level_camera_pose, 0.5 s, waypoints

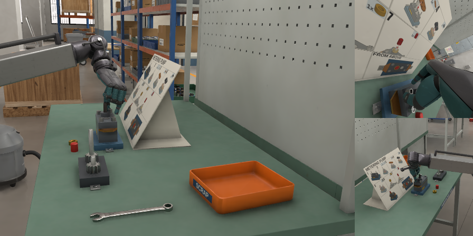R -209 285 1140, -15 97 -21, 82 0 -57, 13, tips 20 24 123, 15 67 123, 6 36 87, -8 32 78, -18 33 70. Base. Camera 388, 1 26 97, 100 -3 0
R448571535485597479582500443013t500500500i500500500m500500500r500500500l500500500 B500500500

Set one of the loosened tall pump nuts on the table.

R445571538486597479582500443008t495505499m500499499l501500500
